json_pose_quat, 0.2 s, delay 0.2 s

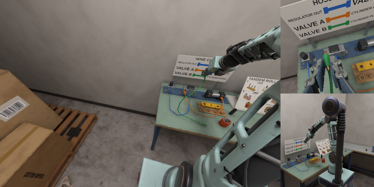R 628 -137 374, 68 1 -74, 1 -100 0, 14. Base. Head 14 45. Camera -1 155 716, 69 17 -70, 25 -97 0
{"arm": {"position": [0.628, -0.137, 0.374], "rotation": [0.003, -0.932, -0.003, -0.363], "gripper": 0.014}, "base": [0.000, 0.000, 0.000], "head": [0.248, 0.780]}

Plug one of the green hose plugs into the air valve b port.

{"arm": {"position": [0.651, -0.124, 0.288], "rotation": [0.003, -0.931, -0.003, -0.366], "gripper": 0.000}, "head": [0.246, 0.781]}
